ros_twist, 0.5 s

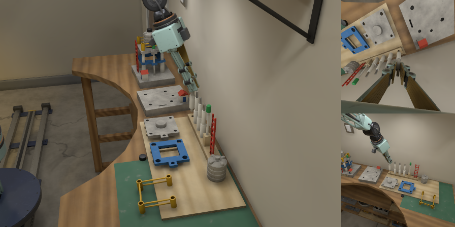R 960 -301 164, 36 -20 -91, 49 87 0, 13. Camera 662 -1455 772, 16 84 -53, 98 -19 -1

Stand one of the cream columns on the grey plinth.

twist: {linear: {x: -0.107, y: 0.206, z: 0.017}, angular: {x: 0.05, y: 0.08, z: -0.43}}
gripper: {position: 0.000}
